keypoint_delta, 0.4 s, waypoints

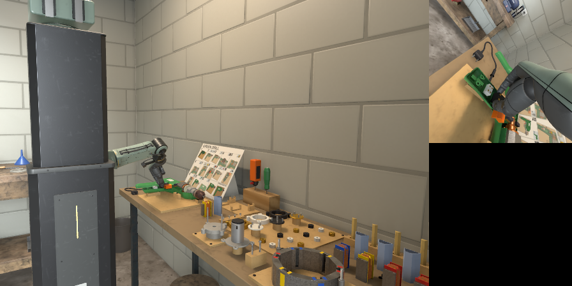R -291 363 1580, 27 94 22, -53 -5 85, 10, tips 20 35 148, 21 75 150, 8 54 76, -14 52 68. Base. Camera 431, 0 9 100, 100 -1 0

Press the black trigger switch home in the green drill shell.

R502503501496498510507498493t502518495i503483494m500499501r500500500 B500500500
